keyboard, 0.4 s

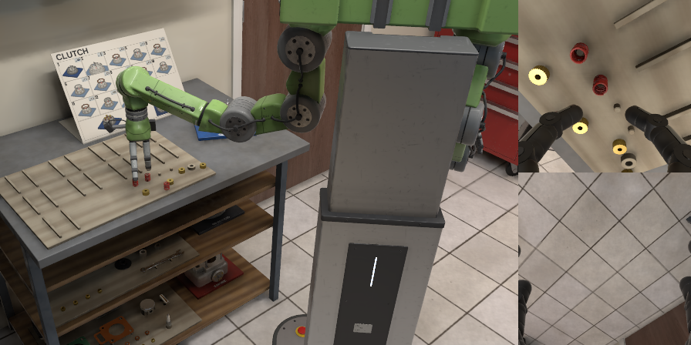R 633 890 1520, 0 100 0, -100 0 6, 126, tips 18 -74 147, 18 74 147, -18 74 147, -18 -74 147. L -313 903 1402, 0 100 0, -19 0 98, 126, tips 18 102 130, 18 -104 128, -18 -26 146, -18 26 147. Base. Camera 976, 2 55 83, 100 -3 0

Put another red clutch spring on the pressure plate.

L> a4 f1 s6
